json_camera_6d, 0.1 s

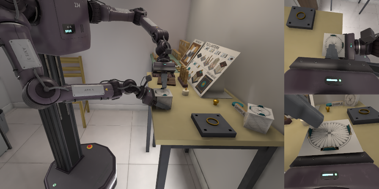R 120 45 764, 89 39 23, 3 45 -89, 77. L 112 -44 742, -1 97 -26, -100 -2 -4, 0. Base. Camera 1299, 3 -89 -45
{"right": {"position": [0.120, 0.045, 0.764], "rotation": [0.452, -0.803, -0.389, 0.034, 0.451, -0.892], "gripper": 0.077}, "left": {"position": [0.112, -0.044, 0.742], "rotation": [0.045, -0.259, -0.965, -0.999, -0.019, -0.041], "gripper": 0.000}, "base": [0.000, 0.000, 0.000]}

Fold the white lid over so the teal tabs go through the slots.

{"right": {"position": [0.120, 0.045, 0.764], "rotation": [0.453, -0.801, -0.391, 0.027, 0.451, -0.892], "gripper": 0.104}, "left": {"position": [0.110, -0.060, 0.748], "rotation": [0.045, -0.259, -0.965, -0.999, -0.020, -0.042], "gripper": 0.040}, "base": [0.000, 0.000, 0.000]}
